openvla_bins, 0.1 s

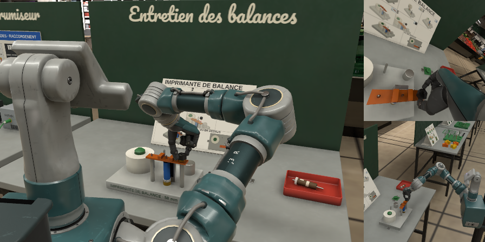R 0 100 999, -1 94 34, 77 -21 60, 17, tips 13 25 125, 16 68 125, 7 45 63, -10 42 56, -22 42 51. Base. Camera 572, 0 -94 -33

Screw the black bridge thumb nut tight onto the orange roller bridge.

128 128 127 128 89 114 50 127 126 128 127 129 128 128 128 128 128 128 128 128 128 128 128 128 128
